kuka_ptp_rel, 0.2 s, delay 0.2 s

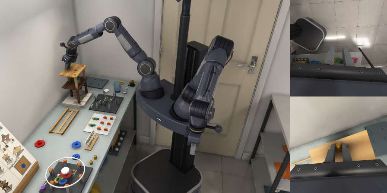R joints 48 28 -6 74 -20 40 23, 384 -709 286, 17 -37 -91, -91 -41 0, 17. L joints 21 3 -12 107 -19 59 95, 321 440 326, 0 0 -100, 86 50 0, 22. Torso joints 584. Base. Camera 1022 936 1165, -53 -64 -56, -77 63 2

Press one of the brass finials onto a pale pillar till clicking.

R: PTP_REL {A1 0.02, A2 0.48, A3 -0.15, A4 0.17, A5 -0.04, A6 -0.59, A7 0.14}
R: GRIP(32.2)
L: PTP_REL {A1 -0.02, A2 0.01, A3 0.02, A4 0.01, A5 -0.02, A6 0.00, A7 0.05}
